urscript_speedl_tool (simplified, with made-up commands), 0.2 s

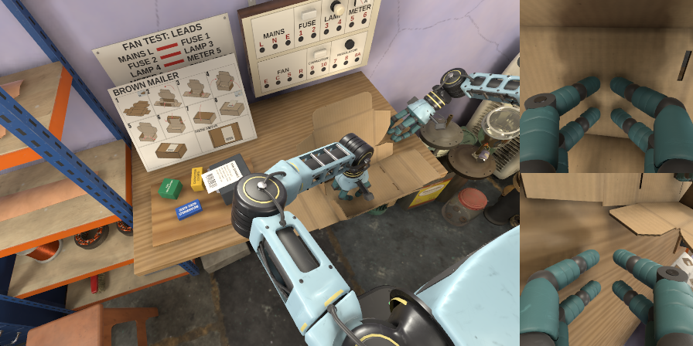R 358 746 634, -71 67 -23, -61 -74 -28, 12, tips 18 -14 131, 19 14 131, -19 14 131, -19 -14 131. L 184 761 433, 11 99 8, -93 13 -35, 9, tips 19 11 129, 19 -14 131, -19 -14 131, -19 13 130. Base. Camera 1559, -10 82 56, 99 12 0

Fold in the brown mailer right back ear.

right: speedl(in_tool([-0.001, -0.002, -0.002, 0.00, 0.00, 0.00]), a=5)
right: rq_move(228)
right: set_thumb([0.000, 0.000, 0.000])
right: set_index([0.000, 0.000, 0.000])
right: set_middle([0.000, 0.000, 0.000])
right: set_ring([0.000, 0.000, 0.000])
left: speedl(in_tool([0.002, -0.002, -0.001, 0.00, 0.00, 0.00]), a=5)
left: rq_move(221)
left: set_thumb([-0.005, 0.014, 0.010])
left: set_index([0.000, 0.000, 0.000])
left: set_middle([0.000, 0.000, 0.000])
left: set_ring([0.000, 0.008, 0.003])
set_base([0.000, 0.000, 0.00])
